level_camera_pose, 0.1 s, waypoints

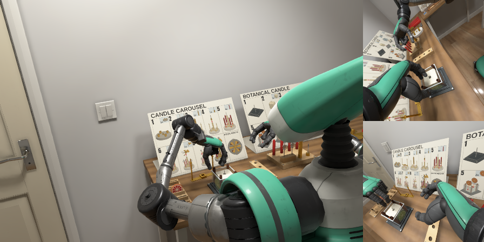R 264 545 1121, -70 64 -32, -42 0 91, 46, tips 15 17 124, 24 78 126, 7 77 125, -10 40 66, -22 39 60. L 79 578 1026, 4 100 1, -91 4 -42, 35, tips 15 -22 125, 24 -72 126, 6 -72 126, -10 -40 66, -21 -39 60. Base. Camera 1561, -3 35 93, 100 9 0
R566636530430564468458500591046t500500500i500500500m500500500r500500500l500500500 L520645506504600501409504458035t500500500i500500500m500500500r500500500l500500500 B500500500

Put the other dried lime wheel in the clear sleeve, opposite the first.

R567631527428564473464499593065t500487500i500511500m500512500r500501499l501500499 L515640504508600499413506452055t500512500i500488500m500488500
